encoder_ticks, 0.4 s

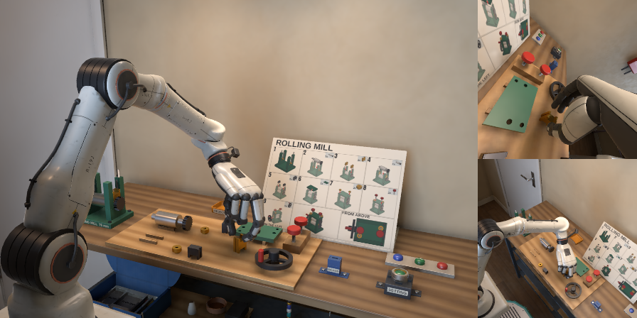R joints 3 27 95 -65 95 83, 566 -163 71, -18 1 -98, -25 -97 3, 36, tips 21 38 176, 33 95 178, 9 95 178, -14 57 94, -30 55 85. Torso joints 501. Base. Camera -454 -642 609, 87 41 -28, 43 -90 0
2086,2355,3125,1303,3133,2990,36,21,38,176,33,95,178,9,95,178,-14,57,94,-30,55,85,501,0,0,2048

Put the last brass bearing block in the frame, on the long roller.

2086,2374,3138,1314,3097,3026,26,21,43,176,33,89,178,9,90,178,-14,57,94,-30,55,85,501,0,0,2048
